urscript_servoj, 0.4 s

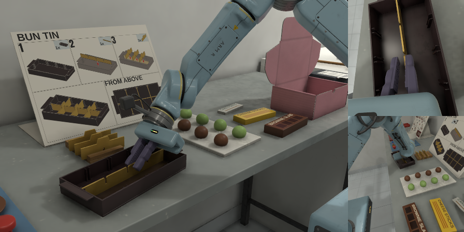R joints -17 45 26 102 57 34 47, 459 447 35, -13 75 -65, 99 17 0, 12. Torso joints 464. Camera -94 827 369, 71 -63 -33, -66 -75 2
servoj([-0.3046, 0.7869, 0.4601, 1.7869, 0.9943, 0.5865, 0.8268])
rq_move(213)
set_torso([0.464])

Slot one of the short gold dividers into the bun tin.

servoj([-0.3090, 0.7776, 0.4523, 1.7812, 0.9812, 0.5993, 0.8411])
